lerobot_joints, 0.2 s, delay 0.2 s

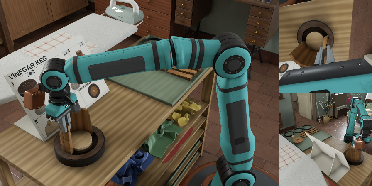R joints -43 8 91 0 81 35, 554 465 155, -1 0 -100, -14 99 0, 10. Camera -172 965 938, 49 -63 -60, -79 -62 0
{"j1.pos": -43.2, "j2.pos": 8.0, "j3.pos": 91.1, "j4.pos": 0.2, "j5.pos": 81.0, "j6.pos": 34.9, "grip.pos": 9}

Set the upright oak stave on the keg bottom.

{"j1.pos": -43.3, "j2.pos": 8.0, "j3.pos": 91.7, "j4.pos": 0.0, "j5.pos": 80.3, "j6.pos": 35.0, "grip.pos": 0}
